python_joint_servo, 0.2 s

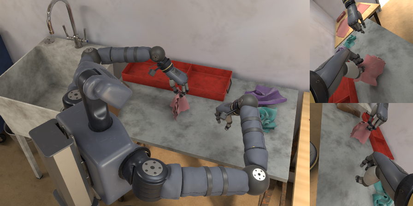R joints 77 38 -72 88 100 -70 -37, 558 -98 100, 0 -1 -100, 14 99 -1, 19, tips 15 23 124, 15 71 125, 6 43 74, -9 40 66, -21 39 60. L joints 86 54 -82 104 99 -59 -17, 529 156 128, 1 -1 -100, -44 90 -1, 0, tips 17 -46 121, 23 -59 125, 5 -56 124, -10 -43 56, -22 -42 51. Torso joints 605. Base. Camera -229 -694 1141, 43 59 -68, 77 -63 -6
right.servo_j([1.340, 0.662, -1.251, 1.531, 1.749, -1.219, -0.643])
right.gripper.move(0.019)
right.move_thumb(0.015, 0.023, 0.124)
right.move_index(0.015, 0.071, 0.125)
right.move_middle(0.006, 0.043, 0.074)
right.move_ring(-0.009, 0.040, 0.066)
right.move_little(-0.021, 0.039, 0.060)
left.servo_j([1.508, 0.944, -1.437, 1.813, 1.729, -1.022, -0.290])
left.gripper.move(0.000)
left.move_thumb(0.017, -0.046, 0.121)
left.move_index(0.023, -0.059, 0.125)
left.move_middle(0.005, -0.056, 0.124)
left.move_ring(-0.010, -0.043, 0.056)
left.move_little(-0.022, -0.042, 0.051)
torso.move(0.605)
base.move(0.000, 0.000, 0.000)

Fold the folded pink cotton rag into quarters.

right.move_thumb(0.015, 0.022, 0.124)
right.move_index(0.014, 0.071, 0.125)
right.move_middle(0.006, 0.043, 0.075)
right.move_ring(-0.010, 0.040, 0.066)
left.servo_j([1.483, 0.978, -1.422, 1.803, 1.755, -1.009, -0.346])
left.move_thumb(0.019, -0.065, 0.112)
left.move_index(0.021, -0.045, 0.120)
left.move_middle(0.005, -0.045, 0.118)
left.move_ring(-0.011, -0.042, 0.056)
left.move_little(-0.021, -0.041, 0.052)
